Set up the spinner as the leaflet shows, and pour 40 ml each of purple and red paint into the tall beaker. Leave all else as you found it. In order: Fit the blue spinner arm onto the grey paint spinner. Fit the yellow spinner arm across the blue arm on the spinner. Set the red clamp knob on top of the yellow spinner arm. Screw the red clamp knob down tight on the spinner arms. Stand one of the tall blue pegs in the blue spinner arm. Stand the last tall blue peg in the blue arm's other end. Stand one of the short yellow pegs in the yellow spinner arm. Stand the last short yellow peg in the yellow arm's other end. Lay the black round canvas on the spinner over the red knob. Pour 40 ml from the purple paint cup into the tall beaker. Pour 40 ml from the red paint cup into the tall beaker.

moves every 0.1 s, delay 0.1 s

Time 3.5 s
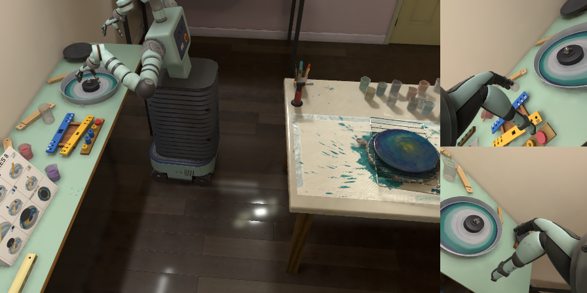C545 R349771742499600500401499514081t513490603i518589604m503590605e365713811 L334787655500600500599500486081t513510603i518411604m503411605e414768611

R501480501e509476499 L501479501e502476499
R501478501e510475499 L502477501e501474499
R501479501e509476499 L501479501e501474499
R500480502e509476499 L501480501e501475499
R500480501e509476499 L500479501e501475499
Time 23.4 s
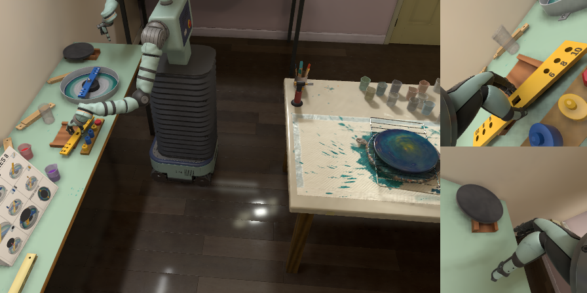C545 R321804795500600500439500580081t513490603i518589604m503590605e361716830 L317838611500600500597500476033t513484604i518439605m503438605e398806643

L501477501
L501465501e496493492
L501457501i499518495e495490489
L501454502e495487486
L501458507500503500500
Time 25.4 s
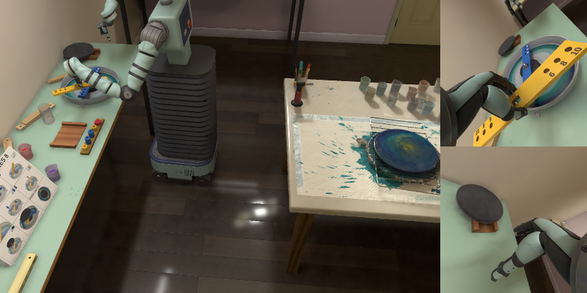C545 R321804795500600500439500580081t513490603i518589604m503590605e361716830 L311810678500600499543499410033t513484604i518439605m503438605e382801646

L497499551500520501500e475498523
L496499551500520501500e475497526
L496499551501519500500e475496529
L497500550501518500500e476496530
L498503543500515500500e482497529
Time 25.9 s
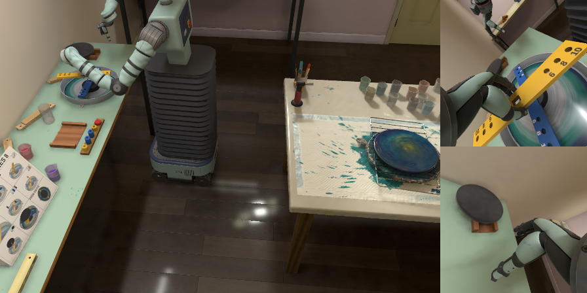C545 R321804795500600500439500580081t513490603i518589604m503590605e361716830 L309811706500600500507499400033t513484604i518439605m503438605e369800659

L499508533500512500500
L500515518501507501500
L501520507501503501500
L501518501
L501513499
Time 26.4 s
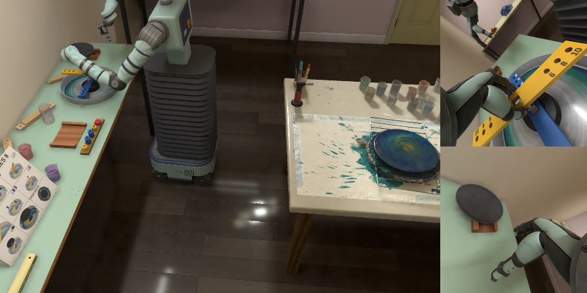C545 R321804795500600499439500580081t513490603i518589604m503590605e361716830 L308819718500600500491500400033t513484604i518439605m503438605e365801670

L501508500
L501505500
hold
Lt501473492m501510498
hold
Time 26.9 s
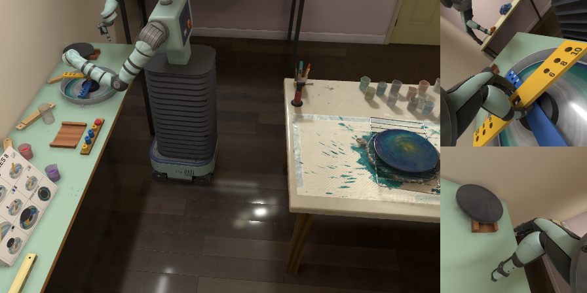C545 R321804795500600499439500580081t513490603i518589604m503590605e361716830 L308824718500600500491500400033t513484604i518439605m503438605e367803671

hold
hold
hold
L502498500
hold
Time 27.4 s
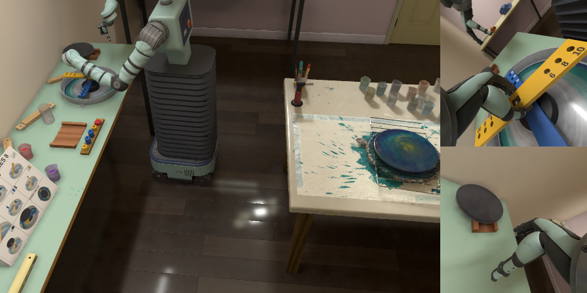C545 R321804795500600499439500580081t513490603i518589604m503590605e361716830 L308824718500600500491500400033t512484604i518439605m504438605e367803671

L501498500
Lt504473492
hold
L501499500
L502503500500498502500e505506506
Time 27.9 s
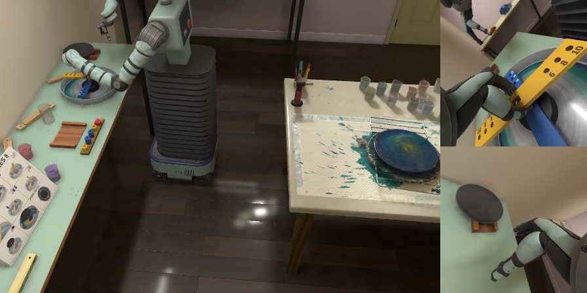C545 R321804795500600499439500580081t513490603i518589604m503590605e361716830 L308824717500600500491500400033t513484605i518439605m504438605e367803671

L503507501501496503500
L502507501
L502506500500499501500
L501504500
L501504500
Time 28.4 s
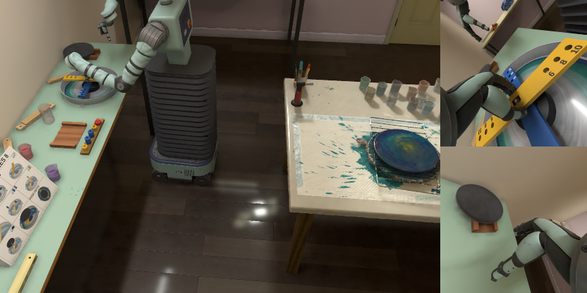C545 R321804795500600499439500580081t513490603i518589604m503590605e361716830 L308828718497600501495501400033t513484605i518439605m504438605e371806673

L501504500
L501503500
L501501500
hold
hold
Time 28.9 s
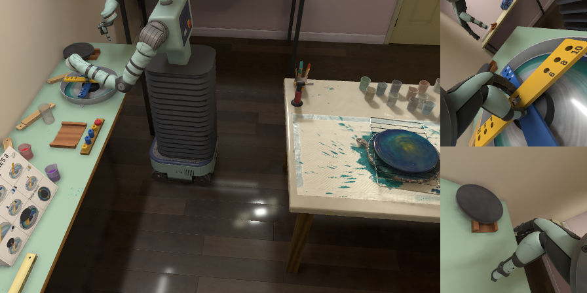C545 R321804795500600499439500580081t513490603i518589604m503590605e361716830 L308830718497600501495500400033t513484605i518439605m504438605e372807674

hold
Lt501486497i499509498m500505498
Lt499500500i500501500m500501500
Lt500501500i500499500m500499500
Lt500501500i500498500m500498500
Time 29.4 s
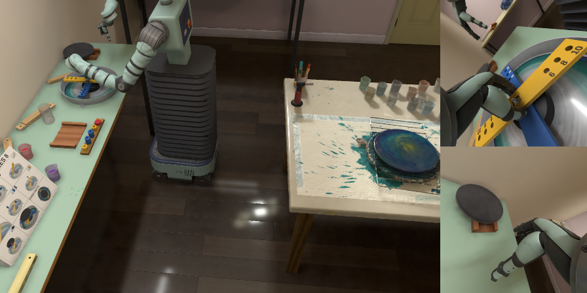C545 R321804795500600499439500580081t513490603i518589604m503590605e361716830 L308830718497600501495500400035t513485605i518438605m504438606e371807674

Lt500501500i500498500m500498500
Lt500502500i500497500m500497500
Lt500509500i500491500m500491500
Lt500511500i500489500
Lt500510499i500489499m499493499
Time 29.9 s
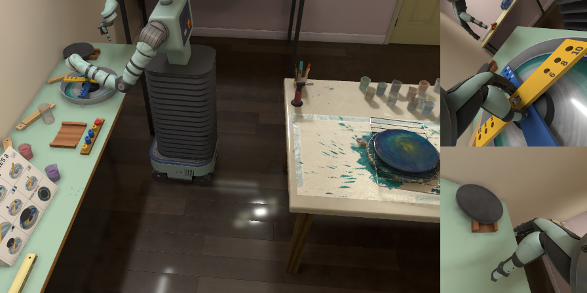C545 R321804795500600499439500580081t513490603i518589604m503590605e361716830 L308830718497600501495500400046t513490605i518432605m504431606e371807674

Lt500507499i500495499m499496499
L501489500t500501500i500502500
L501471501t500495500m500501500
L502460499t501485500i499510501m500505500e487487490
L504459495500499500500t500496500i500503500m500501500e487486487
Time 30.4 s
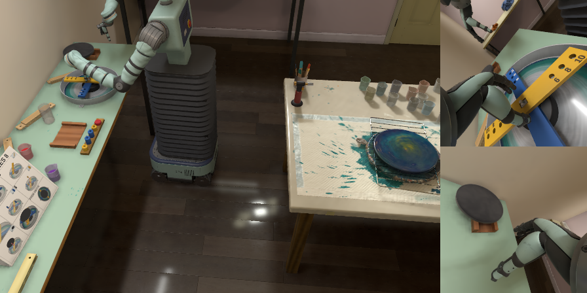C545 R321804795500600499439500580081t513490603i518589604m503590605e361716830 L308822718497600501495500400055t512495604i518427605m504427605e370805672

L506465488500495500500t500490500i500508500m500504500e493489482
L509474478500491500500t500503500i500499500m500501500e502494476
L512484467500488499500e513499472
L515492458501485499500e523503469
L517496453501482499500i500498500e530505469
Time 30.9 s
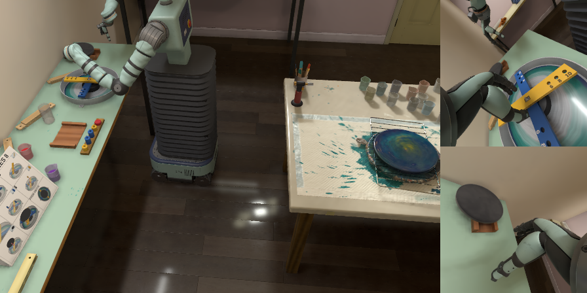C545 R321804795500600499439500579081t513490603i518589604m503590605e361716830 L312809705497600500511500401046t513490604i518431605m504430605e370801660

L518498451500481499500e533505472
L518499451500481499500e534503474
L518499451500481499500e534502477
L518499451500482499500e534501480
L518499452499482499500e533500483
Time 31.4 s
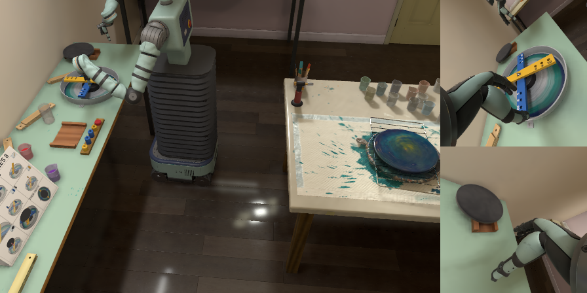C545 R321804795500600499439500580081t513490603i518589604m503590605e361716830 L322808678498600500546501411048t513491604i518430605m504430605e389804645

L518499452499481499500e532500486
L518499451500481499500e531500488
L518499451500481499500e529499491
L518499451499481499500e527499493
L517502455499483499500e523500497
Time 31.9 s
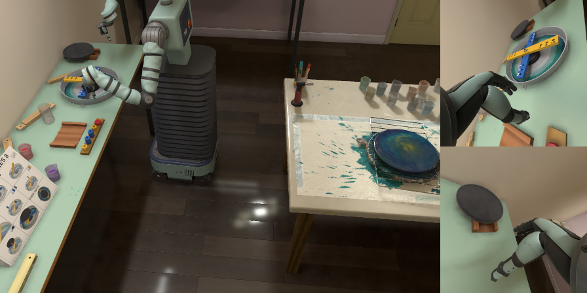C545 R321804795500600499439500579081t513490603i518589604m503590605e361716830 L332808651499600500574501433048t513491604i518430605m504430605e407803637

L515507462500485499500e518503502
L511513471500489500500e512508508
L507521482499493500500e507512515
L504528491499496499500e503515520
L502532497
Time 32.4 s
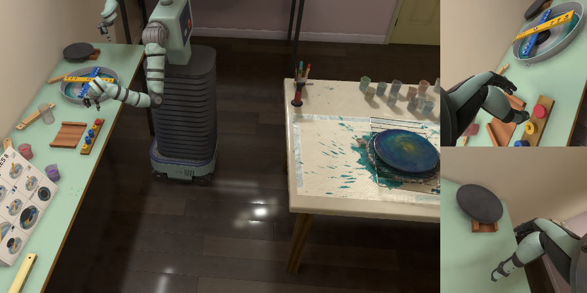C545 R321804795500600499439500580081t513490603i518589604m503590605e361716830 L338816634500600500587500450048t513491604i518430605m504430605e416806640

L501526501
L501513501
L501503501
L501499501
hold
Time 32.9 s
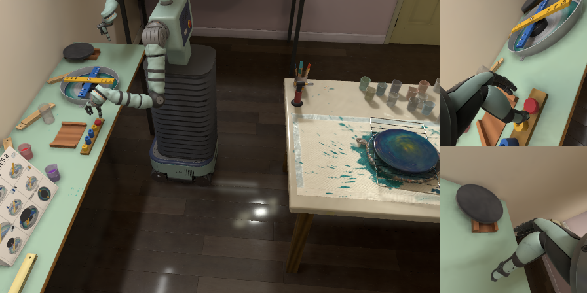C545 R321804795500600499439500580081t513490603i518589604m503590605e361716830 L338826634500600500587500451048t513491604i518430605m504430605e417811647

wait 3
L500498501
hold
L501498502
hold
hold
L501506500
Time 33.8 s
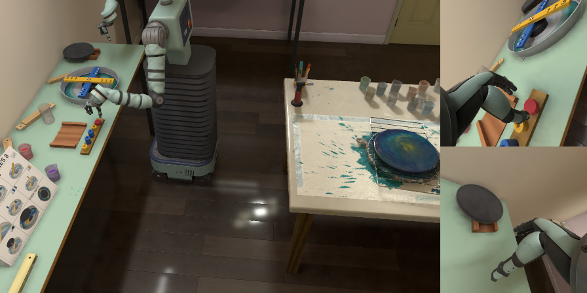C545 R321804795500600499439500580081t513490603i518589604m503590605e361716830 L337826634500600500587500451048t513491604i518430605m504430605e417811647

L501514500
L502521501e498509518
L502524501t500497500i500503500m500502500
L501519501t500494500i500505500m500505500
L501511501
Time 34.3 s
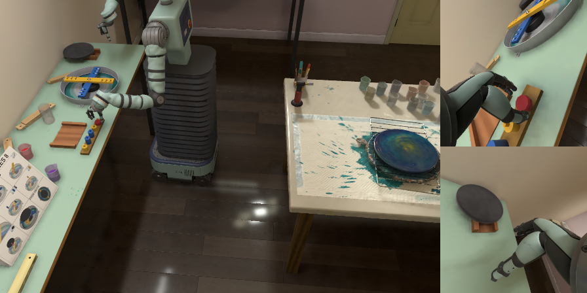C545 R321804795500600499439500580081t513490603i518589604m503590605e361716830 L338835634500600500587500451048t513491604i518431605m504430605e416814653

L501504501t500495500i500505500m500505500
Lt500496500i500505500m500504500
Lt500496500i500505500m500504500
Li500505500m500504500
Lt500499500i500501500m500504500
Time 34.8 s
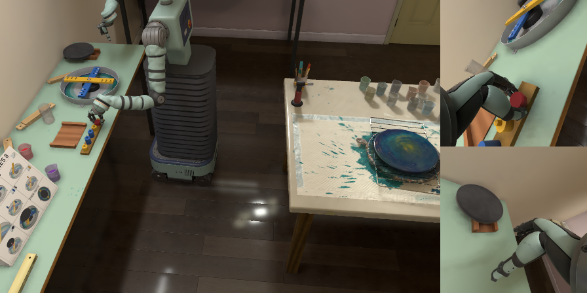C545 R321804795500600499439500580081t513490603i518589604m503590605e361716830 L338838634500600500587500451033t513484604i518438605m504437605e416815655

Lt500501500m500504500
Lt500496499i500504499m500501500
Lt501485497i500511498m500503499
Lt502475493i499516495m500506498
Lt502473492i499518495m500508498
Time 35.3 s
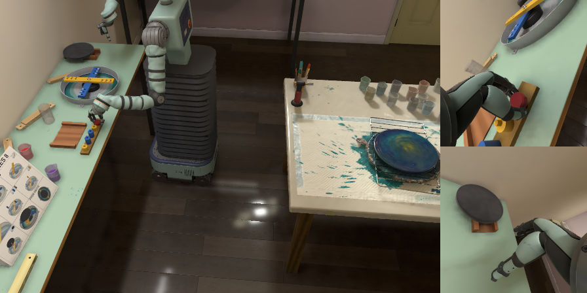C545 R321804795500600499439500580081t513490603i518589604m503590605e361716830 L338838634500600500587500451030t513483604i518441605m504440605e416815655

L501495500i499519494m500509497
L501489500
L501476501500500501500
L501464501t503474491e499492482
L502457501e498488477
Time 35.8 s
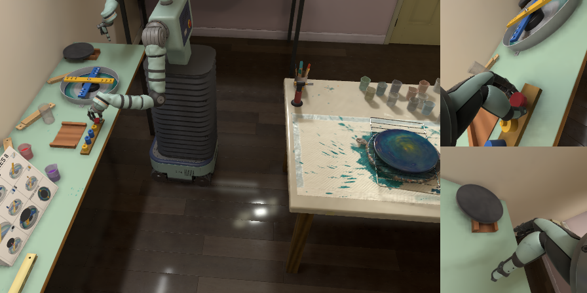C545 R321804795500600499439500580081t513490603i518589604m503590605e361716830 L338833634500600500587500451028t513482604i517441605m503441605e417814652

L501456502500499500500e498484474
L499460507500498500500e497484477
L496467514501495500500e495489484
L492478526501490500500e493498496
L488488537500486500500e490505508
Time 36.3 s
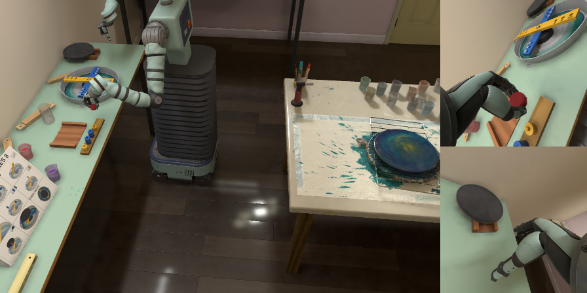C545 R321804795500600500439500580081t513490603i518589604m503590605e361716830 L337812637500600500589500454028t513481604i517441605m503441605e416807640

L486495544500484500500e486510516
L484498548501483501500e483512520
L484499549501482501500e479512523
L484498549500482500500e474511526
L484498549500482500500e471510531
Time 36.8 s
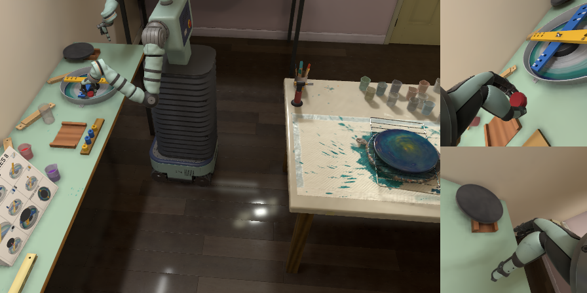C545 R321804795500600500439500580081t513490603i518589604m503590605e361716830 L328810660500600500599500484028t513481604i517441605m503441605e407811648

L484499550501481500500e470510537
L484499550501481500500e470508543
L484499549500482501500e472506547
L484498549500482501500e473501543
L484499549500482500500e474496540
